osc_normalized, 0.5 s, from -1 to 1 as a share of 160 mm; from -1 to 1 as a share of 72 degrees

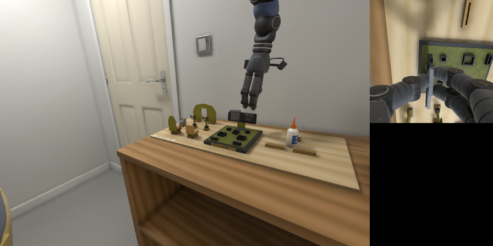R 828 -210 137, -4 14 -99, -100 4 5, 2, tips 0 -13 177, 15 11 179, -15 12 178. Base. Camera 170 -375 277, 77 56 -30, 57 -82 -7

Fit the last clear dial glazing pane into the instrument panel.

[0.001, 0.033, -0.064, -0.066, 0.002, 0.000, 1.00, 0.000, 0.000, 0.000, 0.000, 0.000, 0.000, 0.000, 0.000, 0.000, 0.000, 0.000, 0.000]
